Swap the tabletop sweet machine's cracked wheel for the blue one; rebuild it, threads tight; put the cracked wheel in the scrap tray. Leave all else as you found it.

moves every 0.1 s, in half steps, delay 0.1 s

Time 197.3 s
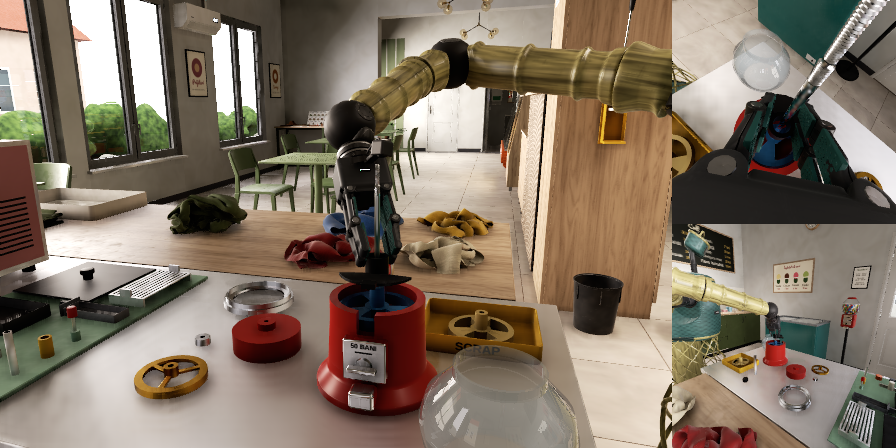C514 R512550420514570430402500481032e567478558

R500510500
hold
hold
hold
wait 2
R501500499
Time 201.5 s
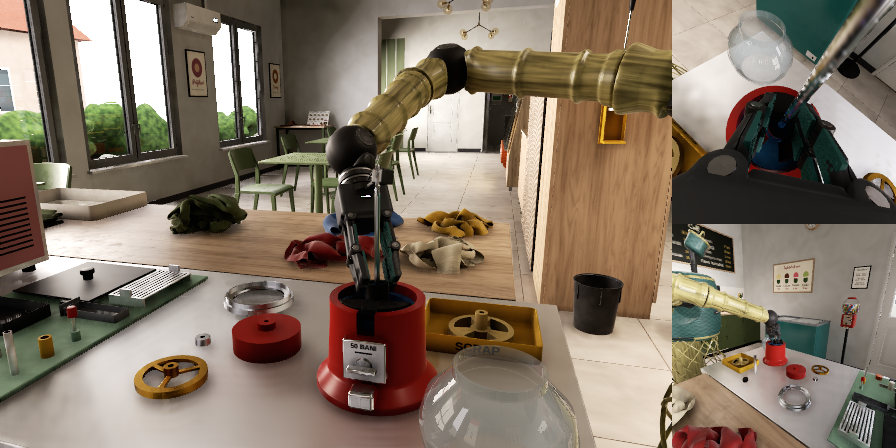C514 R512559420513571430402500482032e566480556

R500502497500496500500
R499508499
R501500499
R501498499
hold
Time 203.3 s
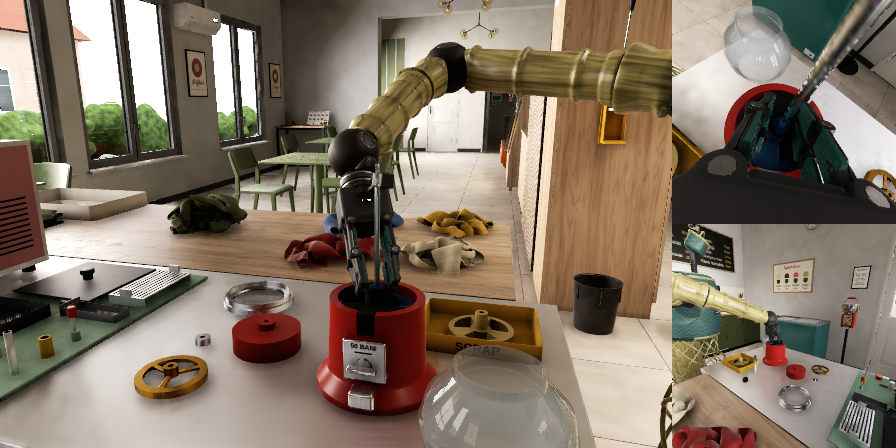C514 R512561420511571430401500485032e566480556

R500500500
hold
hold
hold
hold
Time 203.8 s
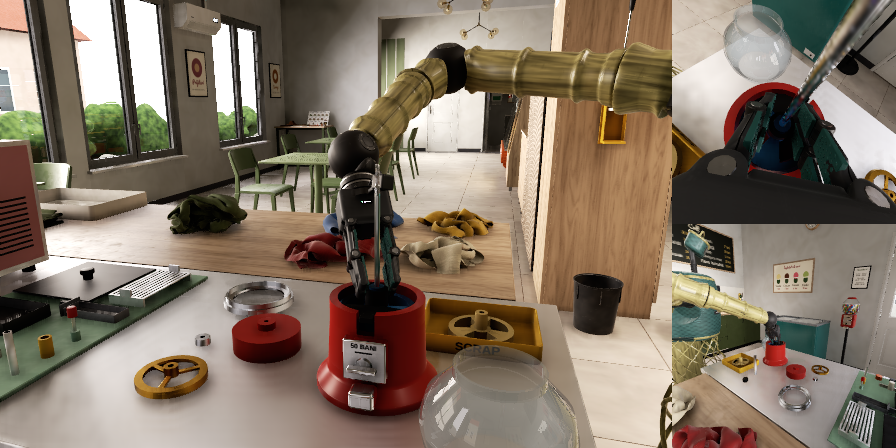C514 R512562420511571430401500485032e566480556

hold
R501498499500500500519
hold
hold
R500498500
R500492508
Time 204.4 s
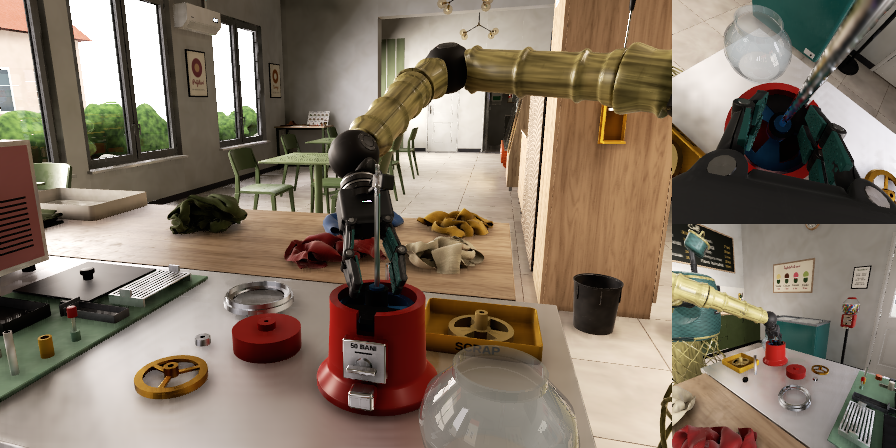C514 R512562420511571430401500485052e566480556

R497484520
R493468539
R491456555
R493456556
R493464548
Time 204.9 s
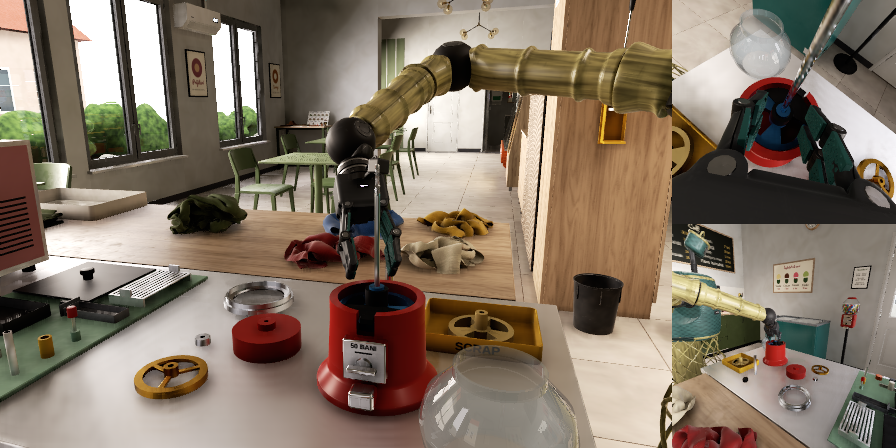C514 R511555428510571430401500485051e571478562

R485482542
R473496542503500500500
R457512551507504502500e507506507
R440522562513510502500e504502504
R433530569518514502500e497496497
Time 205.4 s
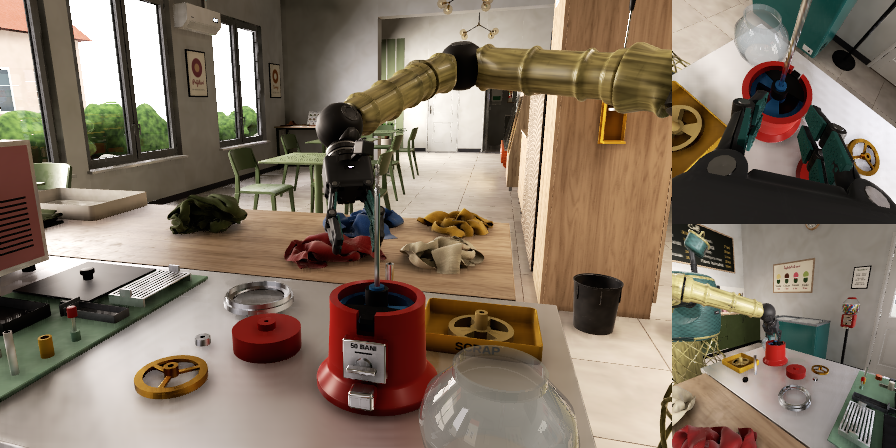C514 R504551442509572432401500486051e577478567

R431530570524518502500
R431532570528520501500
R429534570528520501500
R429534570530522499500
R430534572531522498500e475476468
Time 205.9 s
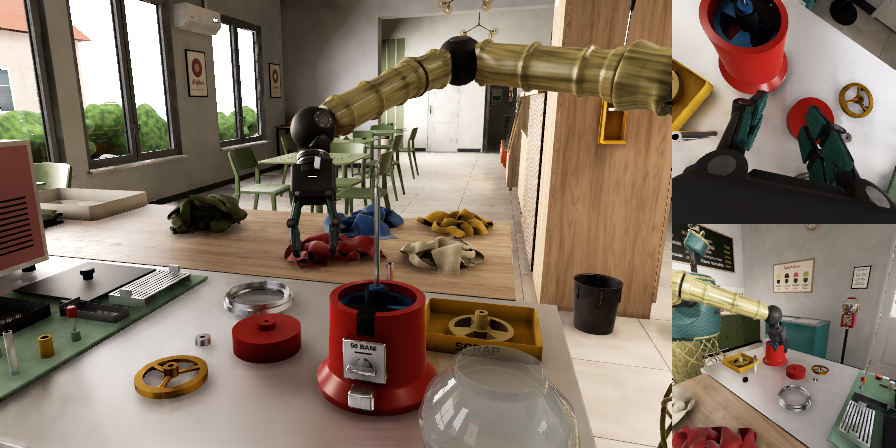C514 R486560461499585447400500502051e575475565

R430532572531522498500e471482464
R430534572530522497500
R430534572530522497500
R430536572531520495500
R431538570530520494500e455500441
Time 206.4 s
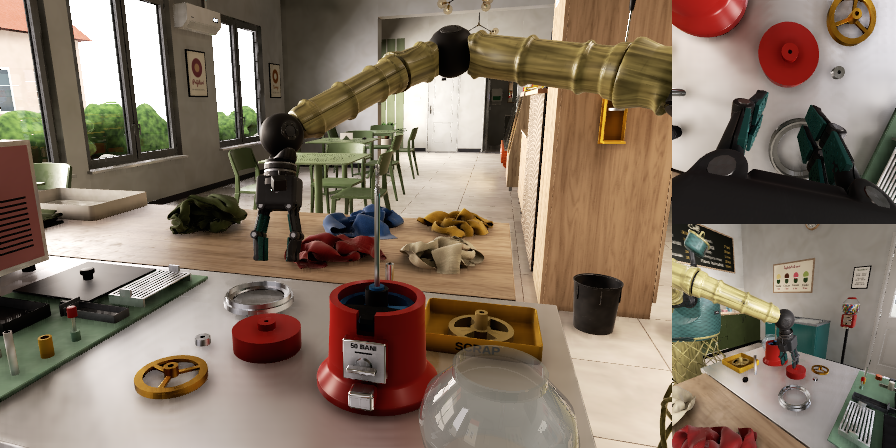C514 R467569481494596472402501522051e566470554

R431538570529522492500e452512438
R431540570526520492500e452520435
R433540566523516495500e452530435
R443542556517512498500
R453538547511508497500
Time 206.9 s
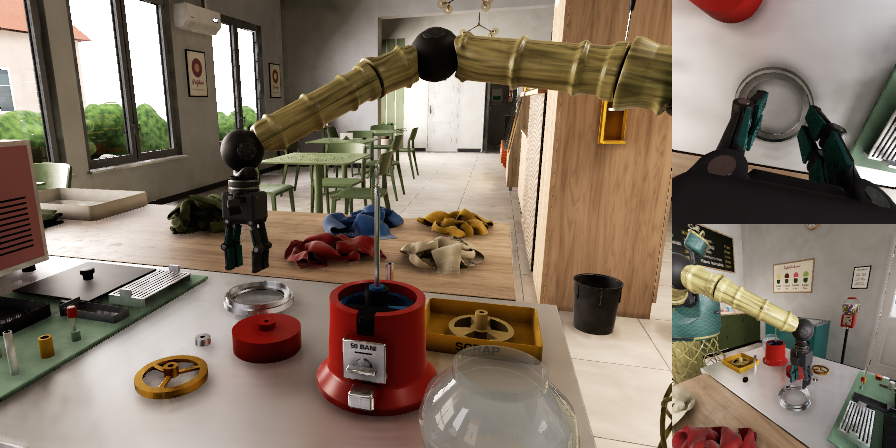C514 R449580500499600495408501539051e554475538

R469532532
R484528515
R494520503
R499512499
hold
